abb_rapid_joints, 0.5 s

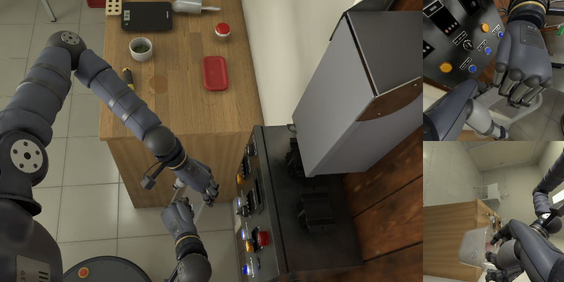R joints 66 11 -97 94 -88 22 99, 391 216 1104, 38 58 -72, -72 68 17, 7, tips 15 31 124, 15 62 125, 6 44 68, -10 41 60, -22 40 54. L joints 34 79 -60 127 53 -41 29, 416 259 1094, -3 -6 -100, -88 47 0, 88, tips 16 6 124, 21 -103 125, 4 -91 126, -13 -92 122, -27 -92 108. Torso joints 931. Camera 370 -60 2036, 11 45 -88, 99 -9 7
T_ROB_R: MoveAbsJ [65.6,10.5,-97.0,94.3,-88.0,21.7,99.4], vmax, fine, tool0;
T_ROB_R: g_MoveTo 7.2;
T_ROB_R: Set_thumb [15.4,30.9,124.3];
T_ROB_R: Set_index [15.2,62.5,125.4];
T_ROB_R: Set_middle [6.2,43.6,67.6];
T_ROB_R: Set_ring [-10.3,41.3,59.8];
T_ROB_R: Set_little [-22.1,40.4,54.4];
T_ROB_L: MoveAbsJ [34.3,78.7,-60.1,127.0,52.8,-40.6,29.2], vmax, fine, tool0;
T_ROB_L: g_MoveTo 87.7;
T_ROB_L: Set_thumb [15.6,5.7,124.3];
T_ROB_L: Set_index [21.0,-103.0,125.1];
T_ROB_L: Set_middle [4.0,-90.9,125.6];
T_ROB_L: Set_ring [-12.5,-91.9,122.2];
T_ROB_L: Set_little [-27.4,-92.3,108.1];
Set_torso [930.7];

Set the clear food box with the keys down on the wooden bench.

T_ROB_R: MoveAbsJ [71.7,14.1,-97.5,102.5,-92.2,21.8,110.0], vmax, fine, tool0;
T_ROB_R: g_MoveTo 8.1;
T_ROB_R: Set_thumb [15.5,30.2,124.3];
T_ROB_R: Set_index [15.1,63.7,125.4];
T_ROB_R: Set_middle [6.3,44.0,73.1];
T_ROB_R: Set_ring [-10.2,41.1,64.8];
T_ROB_R: Set_little [-21.8,39.7,58.1];
T_ROB_L: MoveAbsJ [34.3,78.6,-60.1,127.1,52.7,-40.7,29.4], vmax, fine, tool0;
T_ROB_L: g_MoveTo 72.6;
T_ROB_L: Set_thumb [15.1,-7.2,126.4];
T_ROB_L: Set_index [20.3,-97.0,127.1];
T_ROB_L: Set_middle [4.9,-85.8,125.3];
T_ROB_L: Set_ring [-12.5,-90.0,122.5];
T_ROB_L: Set_little [-27.6,-93.9,108.0];
